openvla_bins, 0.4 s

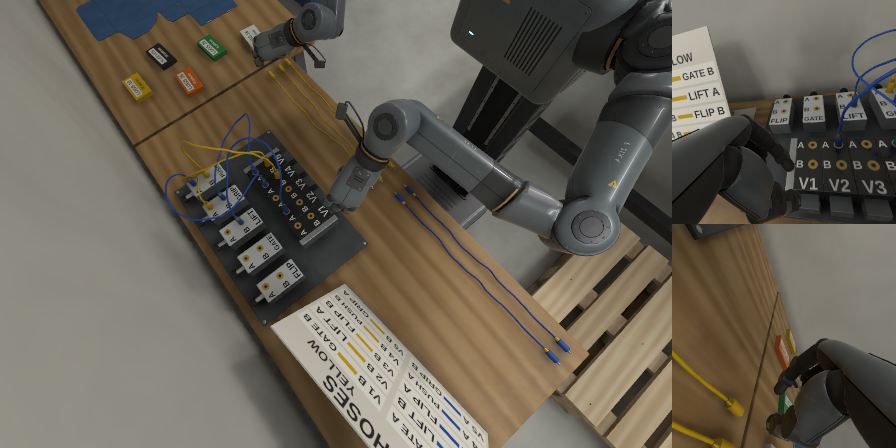R -207 -490 913, -36 -22 91, -90 35 -27, 11, tips 17 27 124, 25 65 125, 6 44 75, -13 40 67. L -4 -65 688, -23 11 97, 41 -89 20, 11, tips 16 -27 124, 25 -65 125, 6 -44 75, -13 -40 67. Base. Camera 754, -5 -34 -94

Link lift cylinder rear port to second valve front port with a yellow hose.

128 128 128 128 128 128 28 128 128 128 128 128 128 128 128 128 128 128 128 152 109 151 89 167 129 28 128 128 128 128 128 128 128 128 128 128 128 128 128 128 128
